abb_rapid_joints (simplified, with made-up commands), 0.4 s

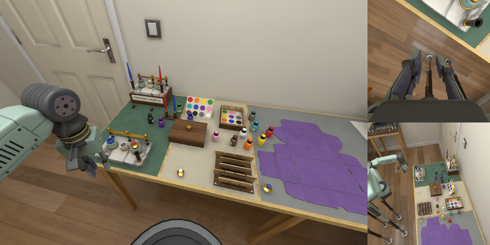R joints -103 100 70 126 71 100 143, 510 226 133, 0 1 -100, 18 -98 -1, 30. Torso joints 572. Base. Camera 239 -9 547, 73 -8 -68, -11 -99 0
MoveAbsJ [-103.0,100.0,69.8,126.0,70.6,100.1,143.2], v10, fine, tool0;
g_MoveTo 29.6;
Set_torso [571.8];
Set_base [0.0,0.0,0.0];

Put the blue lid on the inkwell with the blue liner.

MoveAbsJ [-96.4,104.4,66.5,136.8,63.5,95.1,125.2], v300, fine, tool0;
Set_base [0.1,-0.1,0.0];
